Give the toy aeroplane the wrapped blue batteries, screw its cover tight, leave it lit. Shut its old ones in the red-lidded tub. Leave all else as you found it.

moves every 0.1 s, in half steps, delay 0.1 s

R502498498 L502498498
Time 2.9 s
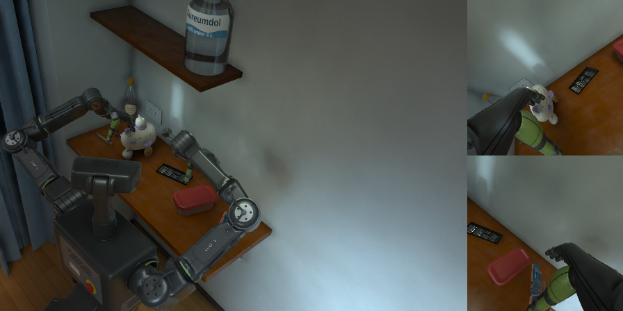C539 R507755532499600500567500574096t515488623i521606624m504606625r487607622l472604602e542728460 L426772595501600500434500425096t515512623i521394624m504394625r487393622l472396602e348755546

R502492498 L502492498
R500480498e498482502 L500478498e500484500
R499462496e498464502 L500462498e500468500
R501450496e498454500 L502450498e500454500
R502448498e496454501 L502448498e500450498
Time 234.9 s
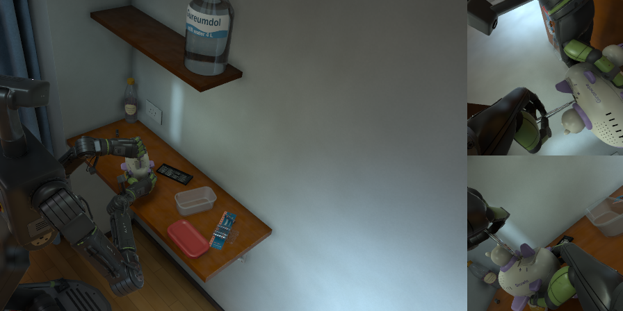C539 R448802574471521593595500530073t515503625i521593626m504590625r488585621l472604602e457803450 L447766578537519591407501537000t517461605i519445607m507455563r490457555l478458550e360808563

L496488501498462502500
L496476499500492502500e529476518
L498478502503530506500t505476484i508527473e484478565
L503490504504564512500t504480488i507524477m500499499r500499499l500499500e439482590
L501498504504578512500t503483491i506522481m500499498r500499498l500499499e411482594
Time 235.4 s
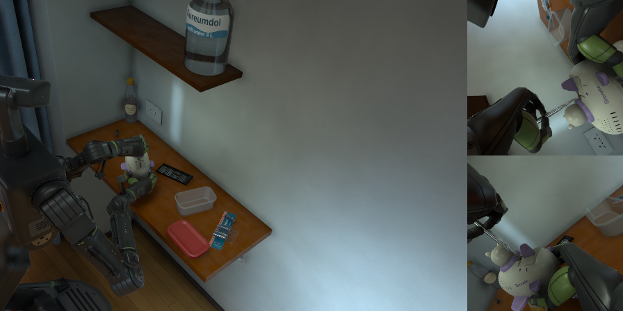C539 R448802574471520593595500530073t515503625i521592626m504590625r488585621l472604602e457803450 L447763578519520596402498520000t518461605i519445607m507455563r490457555l478458550e370801568

L498500502503580506500t503485492i505521482r500499499
L498500498500578500500t503481489i506523479m500501500
L496498499498572498500t504477486i507524476r500500501l500500501e397450582
L494496499498560498500t504475483i507526473
L496496499500552498500t505473481i508527471m500500501e435442554
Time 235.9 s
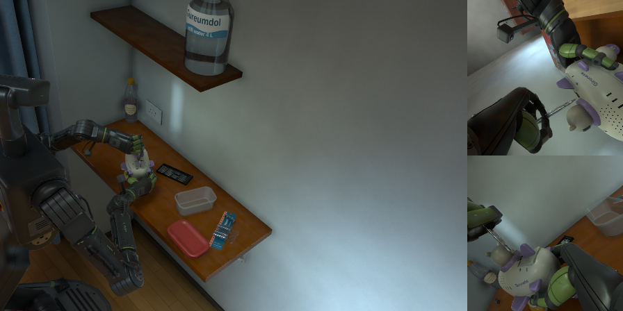C539 R448802574471521593595500530073t515503625i521592626m504590625r488585621l472604602e457803450 L449764577576520562438491578000t518462606i519445607m507455561r490456555l478457549e344793592

L498496498500550498500l501501501
L498498500498548498500t505474482e462442540
L497498505498548498500e485470520
L496498503498550498500t505476484i508527473e512504498
L496498499498552498500e532520487
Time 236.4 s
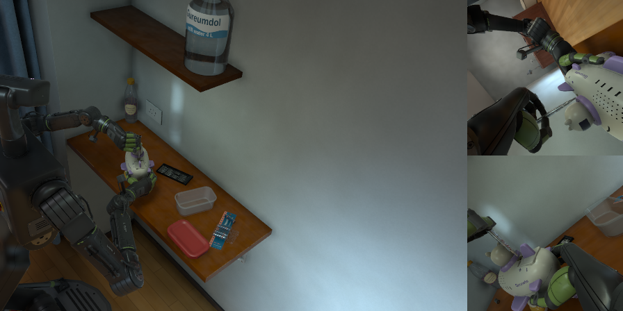C539 R448802574471521593595500530073t515503625i521592626m504590625r488585621l472604602e457803450 L449765576595520522479491597000t518461605i519445607m507455562r490456556l478458551e332779603

L497498494498554498500t505475482i508527471
L497498494500550498500
L497500496500542498500
L497502496500532498500t504477485i507526474
L497502496500520500500t503481489i506524478m500499498r500500499l500499499
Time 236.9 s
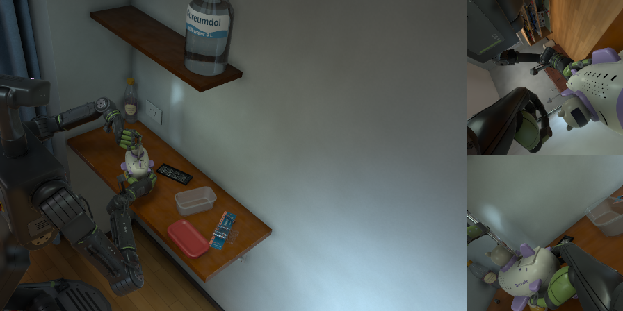C539 R448802574471521593595500530073t515503625i521592626m504590625r488585621l472604602e457803450 L449765574596520478524492597000t518461605i519445607m507455562r490456556l478458551e343782601

L498502498500510500500t503485493i506521482r500499498l500499498
L500500498500504500500t502489496i504518485
Lt502491497i504516487r500500499
Lm500500501r499500501l500500501
hold
